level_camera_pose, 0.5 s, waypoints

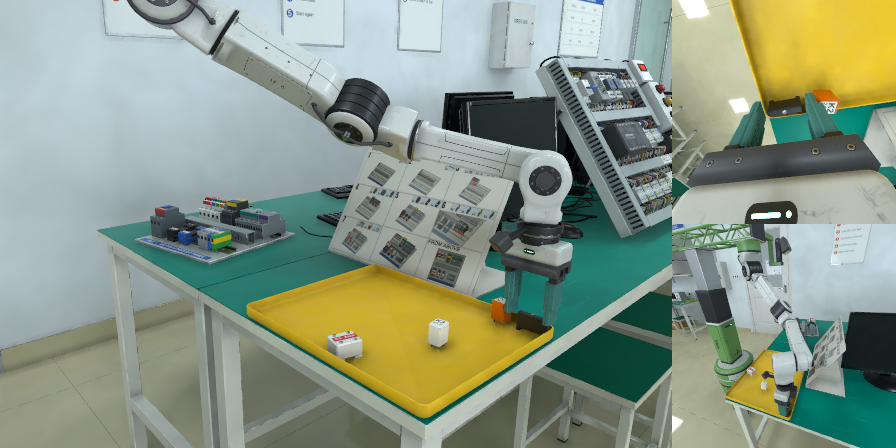R 322 369 813, -1 100 0, -67 0 74, 57. Base. Camera 418, 0 26 96, 100 0 0
R580592453499600500433500574057 B500500500

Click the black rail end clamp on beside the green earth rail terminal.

R581595453500600500433500574057
